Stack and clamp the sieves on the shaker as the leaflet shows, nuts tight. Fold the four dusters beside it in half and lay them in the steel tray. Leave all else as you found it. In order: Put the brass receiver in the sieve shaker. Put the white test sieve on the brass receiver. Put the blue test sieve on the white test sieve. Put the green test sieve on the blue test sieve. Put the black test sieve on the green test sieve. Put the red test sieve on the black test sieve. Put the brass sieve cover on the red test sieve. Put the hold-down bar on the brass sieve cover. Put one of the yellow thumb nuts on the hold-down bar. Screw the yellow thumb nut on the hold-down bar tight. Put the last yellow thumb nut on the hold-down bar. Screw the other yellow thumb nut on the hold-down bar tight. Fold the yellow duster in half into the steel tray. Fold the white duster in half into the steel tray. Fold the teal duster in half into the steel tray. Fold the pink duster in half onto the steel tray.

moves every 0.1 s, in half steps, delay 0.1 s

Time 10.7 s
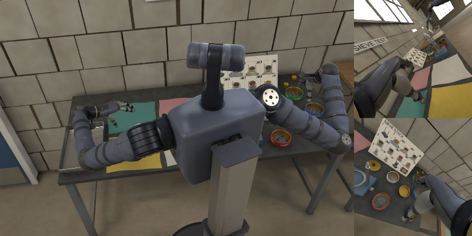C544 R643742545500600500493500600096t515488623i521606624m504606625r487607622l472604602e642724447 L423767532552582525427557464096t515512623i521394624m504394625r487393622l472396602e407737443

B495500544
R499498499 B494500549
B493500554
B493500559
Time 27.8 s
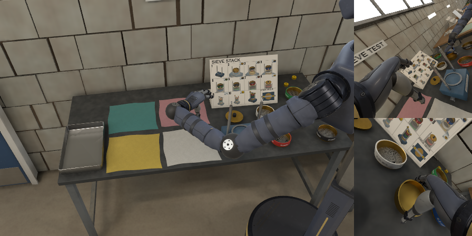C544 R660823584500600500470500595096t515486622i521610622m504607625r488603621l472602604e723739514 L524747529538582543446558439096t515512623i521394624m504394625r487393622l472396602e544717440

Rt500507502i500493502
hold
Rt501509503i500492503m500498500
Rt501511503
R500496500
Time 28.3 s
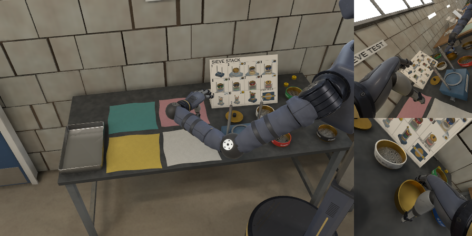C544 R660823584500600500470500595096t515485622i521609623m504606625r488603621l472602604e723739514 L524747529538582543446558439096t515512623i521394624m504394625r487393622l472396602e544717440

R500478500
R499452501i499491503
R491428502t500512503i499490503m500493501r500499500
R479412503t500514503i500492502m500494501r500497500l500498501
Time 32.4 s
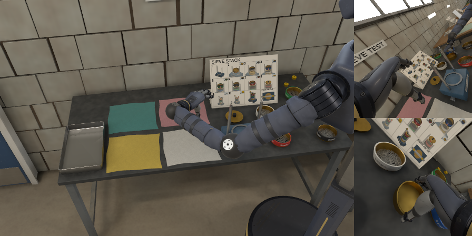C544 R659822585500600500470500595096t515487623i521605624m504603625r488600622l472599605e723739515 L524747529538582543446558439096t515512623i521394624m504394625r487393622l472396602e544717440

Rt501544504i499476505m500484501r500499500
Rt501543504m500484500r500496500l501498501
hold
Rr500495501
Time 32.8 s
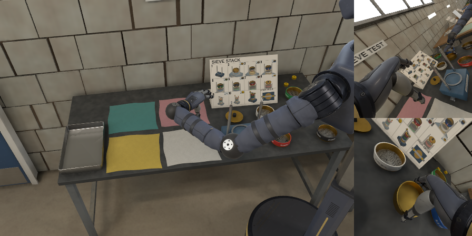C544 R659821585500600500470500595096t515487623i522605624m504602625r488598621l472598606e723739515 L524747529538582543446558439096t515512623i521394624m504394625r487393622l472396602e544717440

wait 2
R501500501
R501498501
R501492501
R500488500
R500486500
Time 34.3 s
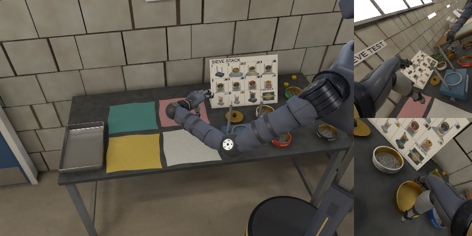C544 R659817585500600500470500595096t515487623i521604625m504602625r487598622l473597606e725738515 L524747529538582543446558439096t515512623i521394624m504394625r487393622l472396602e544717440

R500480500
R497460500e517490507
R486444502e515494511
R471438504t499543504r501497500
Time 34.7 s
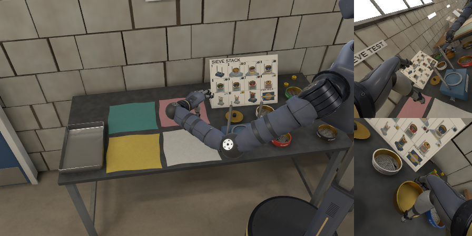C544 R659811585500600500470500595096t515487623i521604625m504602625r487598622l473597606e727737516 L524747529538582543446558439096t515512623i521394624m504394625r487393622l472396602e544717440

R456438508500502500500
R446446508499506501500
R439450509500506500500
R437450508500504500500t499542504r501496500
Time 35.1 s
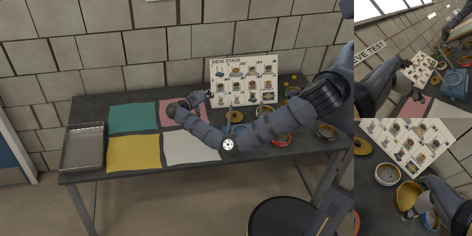C544 R648798587500600500473500596096t515487623i521604625m504602625r487598622l473597606e720741518 L524747529538582543446558439096t515512623i521394624m504394625r487393622l472396602e544717439

R439450509500504500500e453520529
R440452511500504500500e461516549
R440452511500504500500e455516546
R439452509500504500500r501495501e449514545
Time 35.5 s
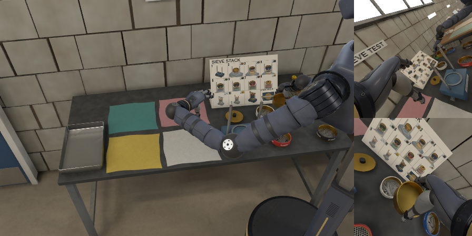C544 R635788589500600500476500597096t515487623i521604625m504602625r487598622l473597606e710745526 L524747529538582543446557439096t515512623i521394624m504394625r487393622l472396602e544717439

R436454506500506500500e448510550
R433460504e445508555
R431466501499504501500e442504552
R428470498e439500552
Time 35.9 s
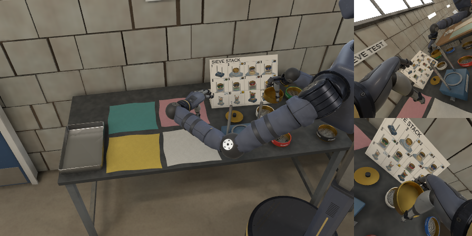C544 R622779590500600500479500598096t515487623i521604625m504602625r487597622l473597606e701747534 L524747529538582543446558439096t515512623i521394624m504394625r487393622l472396602e544717440

R427476493e437496546
R425482492e437494543
R424486487500500500500e438488548
R423492486e439484549
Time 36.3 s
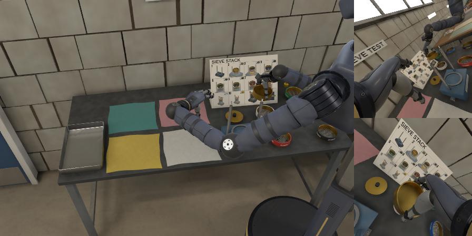C544 R604774589500600500480500598096t515487623i521604625m504602625r487597622l473597606e683746547 L524747529538582543446557439096t515512623i521394624m504394625r487393622l472396602e544717439

R424496485e439480546
R426498483e436482528
R427498479e433488504
R431498471e434490487
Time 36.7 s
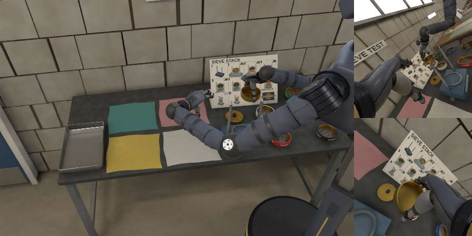C544 R587773585500600500480500598096t515487623i521604625m504602625r487597622l473597606e669742553 L524747529538582543446557438096t515512623i521394624m504394625r487393622l472396602e544717439

R446496452e449494476
R464496436e466500468
R485498427e485508465
R503500422
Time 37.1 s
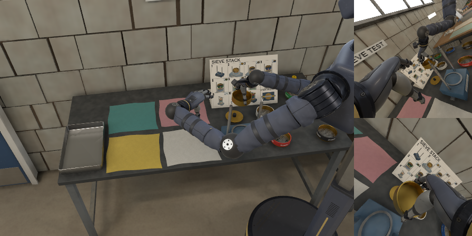C544 R576773574500600500480500598096t515487623i521604625m504602625r487597622l473597606e661742547 L524747529538582543446558439096t515512623i521394624m504394625r487393622l472396602e544717440

R511500423
R511504426
R508520431e506506473
R507538442e506502495
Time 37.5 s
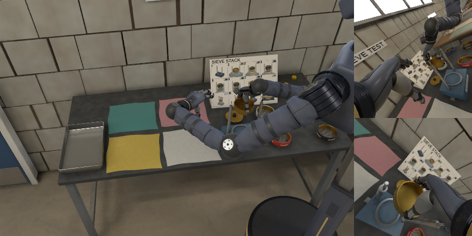C544 R578774557499600500480500598096t515487623i521604625m504602625r487597622l473597606e662744539 L524747529538582543446558439096t515512623i521394624m504394625r487393622l472396602e544717440

R504552469e507502502
R503554492t499541504i497478504m502483500e507504499
R501544499
R501530499
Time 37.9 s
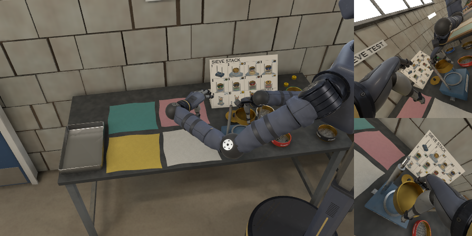C544 R579785551500600500480500598096t515487623i521604625m504602625r487597622l473597606e664745539 L524747529538582543446558439096t515512623i521394624m504394625r487393622l472396602e544717440

R501514499
R500502500
hold
hold
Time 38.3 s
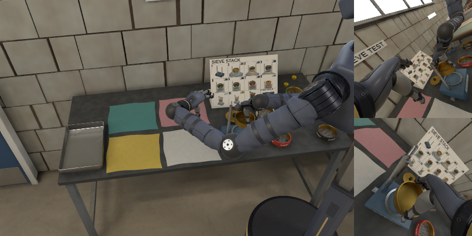C544 R579788551500600500480500598096t515487623i521604625m504602625r487598622l473597606e665745538 L524747529538582543446558439096t515512623i521394624m504394625r487393622l472396602e544717439

R499524501
R497550500
R499560499
R499556499
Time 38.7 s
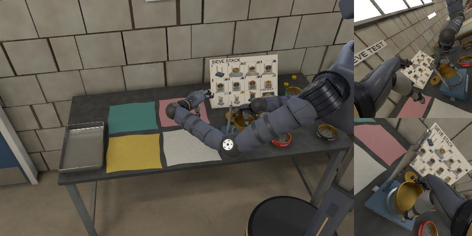C544 R578796551500600500480500598096t515487623i521604625m504602625r487598622l473597606e664745537 L524747529538582543446557439096t515512623i521394624m504394625r487393622l472396602e544717439

R500548500e494498500
R500536500e492496510
R500518500e494496511
R500504500t499540504
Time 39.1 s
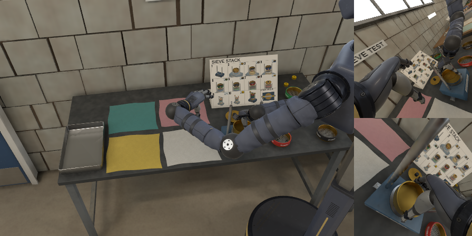C544 R578806551500600500480500598096t515487623i521604625m504602625r487598622l473597606e663744538 L524747529538582543446558439096t515512623i521394624m504394625r487393622l472396602e544717440

hold
hold
R501502501
R501504501
R500506500
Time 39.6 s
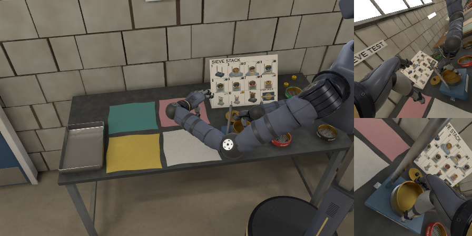C544 R578806551500600500480500598096t515487623i521604625m504602625r487597622l473597606e663744538 L524747529538582543446558439096t515512623i521394624m504394625r487393622l472396602e544717440

R500506500
R500506500
R500506500
hold
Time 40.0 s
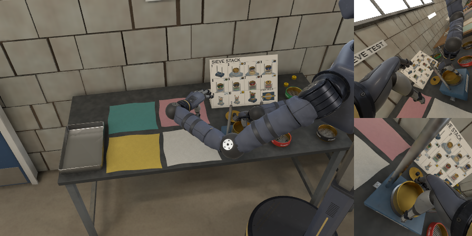C544 R578808551500600500480500598096t515487623i521604625m504602625r487597622l473597606e663744538 L524747529538582543446558439096t515512623i521394624m504394625r487393622l472396602e544717440

Rt498539504
hold
hold
R500502500
R500504500
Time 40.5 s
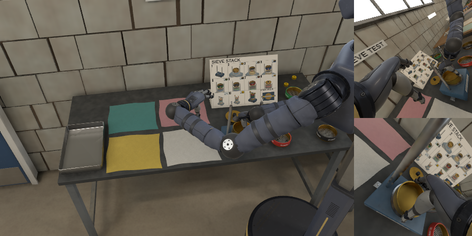C544 R578808551500600500480500598096t514487623i521604625m504602625r487597622l473597606e663744538 L524747529538582543446558439096t515512623i521394624m504394625r487393622l472396602e544717440

R500506500
R500506500e495498510
hold
hold
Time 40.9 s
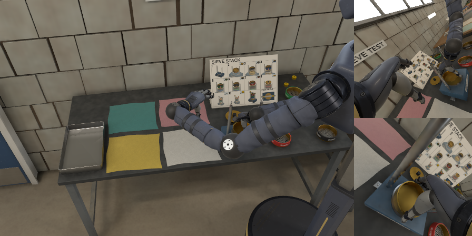C544 R578809551499600500480500598096t513487622i520604625m504602625r487597622l473597606e662744539 L524747529538582543446558439096t515512623i521394624m504394625r487393622l472396602e544717440

hold
R503504500t500519505i499489503m501492501r501498500
R503502500t501500500i500500501m500500501r500500501
Rt500499499i500501500m500502500r500502500l500501499
R501502499t500498499i500502499m500503500r500503500l500503499
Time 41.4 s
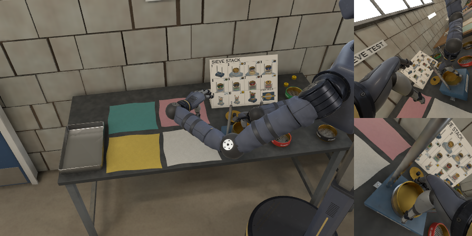C544 R578809551499600500480500598096t514484621i521606624m504603626r487598622l473597606e662744539 L524747529538582543446558439096t515512623i521394624m504394625r487393622l472396602e544717440

Rt500498499i500503499m500504499r500504500l500504498
Rt500494496i500509495m500510496r500512497l499509495
Rt500489493i500512492m500512493r500513495l500512492
Rt499494496i500508494r500511495
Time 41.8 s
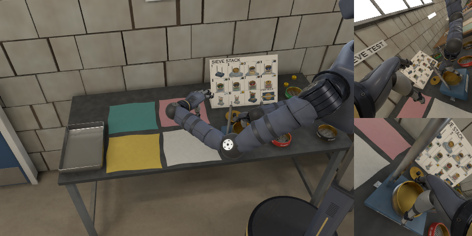C544 R578809551500600500480500598096t514479619i521611622m504610623r487606621l472603603e662744539 L524747529538582543446558439096t515512623i521394624m504394625r487393622l472396602e544717440

Rt500498499i500504497r500509495l500508494
Rt499501501i500500499l499506496
Rt500502500
Rt502501499i500499500
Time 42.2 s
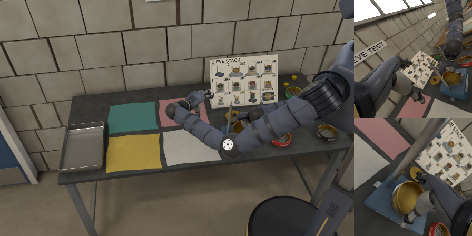C544 R578809551500600500480500598096t513476617i521617618m504617619r487617615l472614595e662744539 L524747529538582543446558439096t515512623i521394624m504394625r487393622l472396602e544717440

Rt502501500
hold
hold
R500476500
R500452500
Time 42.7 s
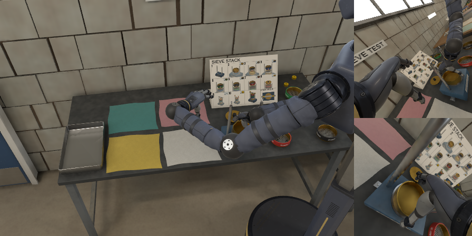C544 R578809551500600500480500598096t515477617i521617617m504617619r487618615l472615594e662744539 L524747529538582543446558439096t515512623i521394624m504394625r487393622l472396602e544717440

R500430500
R501414499e502498514
R500406500e496494517
R500408506e491494516
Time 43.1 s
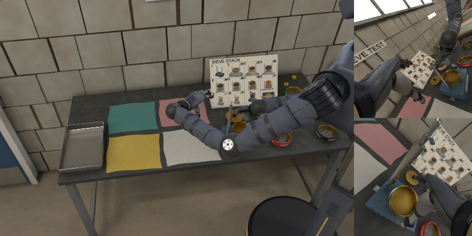C544 R578792551499600500480500598096t515477617i521617617m504617619r487618615l472615594e663744542 L524747529538582543446558439096t515512623i521394624m504394625r487393622l472396602e544717440

R497416521e487492522
R495428542
R491454567
R491482586
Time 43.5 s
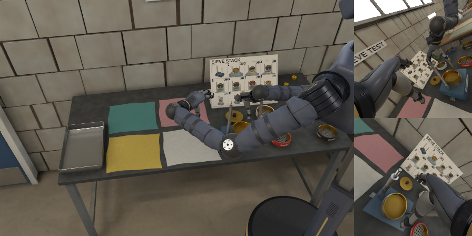C544 R577774558499600500480500598096t515477617i521617617m504617619r487618615l472615594e661741548 L524747529538582543446558439096t515512623i521394624m504394625r487393622l472396602e544717440

R494496595
R499500592
R527502581e530490543
R554502567e555496540
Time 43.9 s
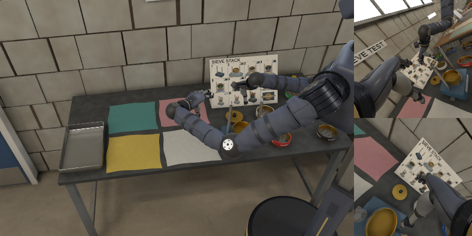C544 R577773578500600500480500598096t515477617i521617617m504617619r487618615l472615594e664739557 L524747529538582543446558439096t515512623i521394624m504394625r487393622l472396602e544717439

R577504547e575504529
R589506530
R592506522
R589508522
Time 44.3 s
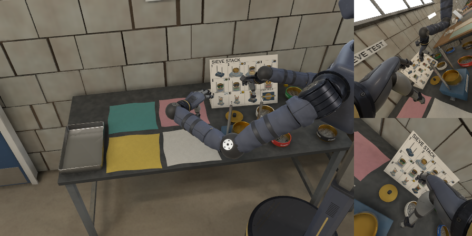C544 R594774588499600500480500598096t515477617i521617617m504617619r487618615l472615594e682740562 L524747529538582543446558439096t515512623i521394624m504394625r487393622l472396602e544717440

R587518522
R582532523
R571552522500496500500e576484507
R556568520500494500500
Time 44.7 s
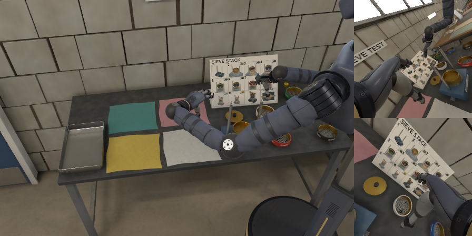C544 R611778592499600500480500598096t515477617i521617617m504617619r487618615l472615594e697738563 L524747529538582543446558439096t515512623i521394624m504394625r487393622l472396602e544717440

R539582519500494500500
R522588515500494500500
R512592511501494499500
R508590506
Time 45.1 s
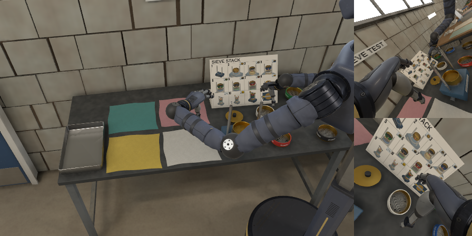C544 R620798597500600500475500597096t515477617i521617617m504617619r487618615l472615594e706737561 L524747529538582543446557439096t515512623i521394624m504394625r487393622l472396602e544717439

R505580503500498500500e485508489
R503568503e483508493
R500556503e482510489
R501546499e485508489
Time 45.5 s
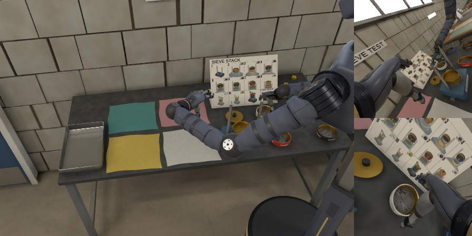C544 R621815597500600500473500596096t515477617i521617617m504617619r487618615l472615594e702739559 L524747529538582543446557439096t515512623i521394624m504394625r487393622l472396602e544717439

R499530499
R500520500
R500510500
hold
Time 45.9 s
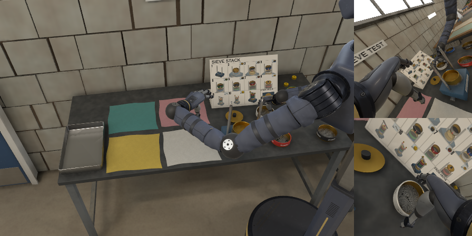C544 R621822597500600500473500596096t515477617i521617617m504617619r487618615l472615594e700740558 L524747529538582543446558439096t515512623i521394624m504394625r487393622l472396602e544717440

hold
Rt500502502i500497503m500497503r500496503l500496503
Rt500504503i500496503m500496503r500495503l500495504
Ri500494503m500495503r500495503
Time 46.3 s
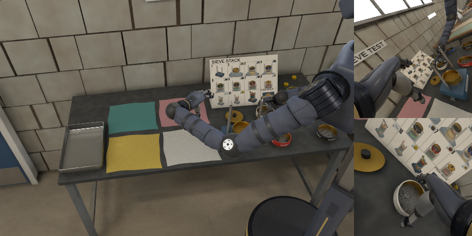C544 R621822597500600500473500596096t515478618i521615619m504615621r487615617l472612597e700740558 L524747529538582543446558439096t515512623i521394624m504394625r487393622l472396602e544717440

Rt500504501i500492504m500494503r500494503l500495504
Rt500502501m500495503r500495503l500495503
Rt500506503m500496503r500496503l500496503
Rt500504502i500495502m500495502r500496502l500495503
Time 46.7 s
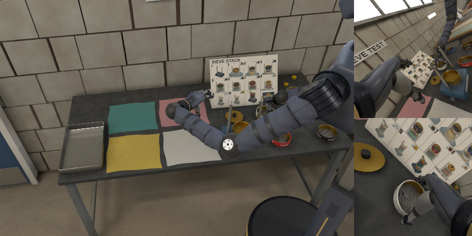C544 R621822597500600500473500596096t515483620i521608623m504609624r487609620l472606601e700740558 L524747529538582543446558439096t515512623i521394624m504394625r487393622l472396602e544717440

Rt500505503m500495501r500495501l500497502
Rt500505502i500501500m500494501r500494500l501497502
Rt501500500m500494500r500495500
Rt501508503i500497501m500498501r500497500l500497502
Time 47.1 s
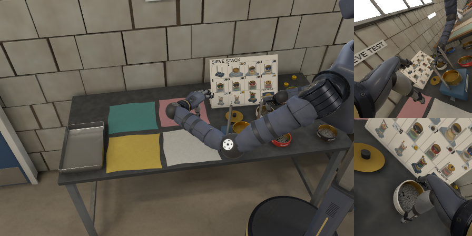C544 R621822597500600500473500596096t514485622i521608623m504605625r487603621l472603603e700740558 L524747529538582543446558439096t515512623i521394624m504394625r487393622l472396602e544717440

Rt501522505i500487504m500494501
Rt500537505i499480505m500491501
Rt501542504i499480504m501488501
Ri499479504r500499500
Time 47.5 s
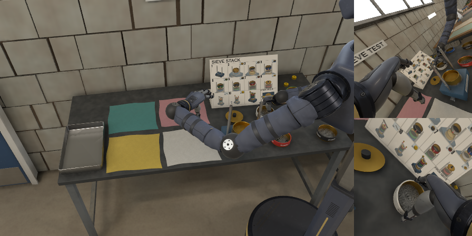C544 R621822597500600500473500596096t515489623i521606624m503605625r487602621l472600605e700740558 L524747529538582543446558439096t515512623i521394624m504394625r487393622l472396602e544717440

Rt501539503m501487500
hold
Rr500494501
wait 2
R500496503m501487501r500497501
R500490503
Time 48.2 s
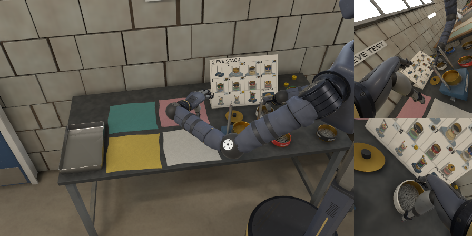C544 R621821597500600499473501596096t515489623i521606624m504604625r487600622l472600605e701740558 L524747529538582543446558439096t515512623i521394624m504394625r487393622l472396602e544717440

R500484500
R500478500m501486501r501495501
R500468500
R500460500
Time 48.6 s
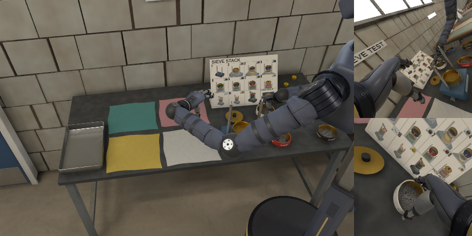C544 R621817597500600500473500596096t515489623i521606624m504605625r488600622l472600605e702739559 L524747529538582543446558439096t515512623i521394624m504394625r487393622l472396602e544717440

R499450499
R499440499
R496428496500502500500e515488516
R493418493500504500500e508488517
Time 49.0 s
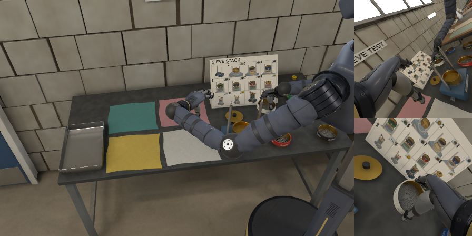C544 R621806597500600500473500596096t515489623i521606624m504605625r488600622l472600605e705738560 L524747529538582543446558439096t515512623i521394624m504394625r487393622l472396602e544717440

R489416491500504500500e499492514
R484418488500506500500e491498511
R475422485500506500500
R461428484500506500500
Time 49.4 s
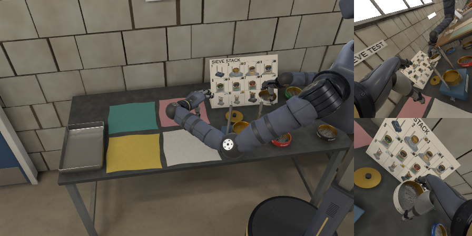C544 R617785594500600500478499598096t515489623i521606624m504605625r488600622l472600605e704737563 L524747529538582543446558439096t515512623i521394624m504394625r487393622l472396602e544717440

R446440482t499538503i499479504r500496501
R433456479499502499500
R425472479
R419484479e415504495
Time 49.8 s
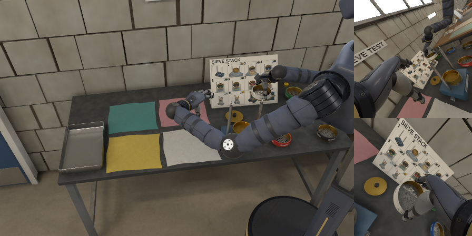C544 R603775590500600500480500598096t515489623i521606624m504605625r487600622l472600605e689739563 L524747529538582543446557439096t515512623i521394624m504394625r487393622l472396602e544717439

R418490480e417500494
R418494480e418498490
R421494475e420496486
R425492468e426494480
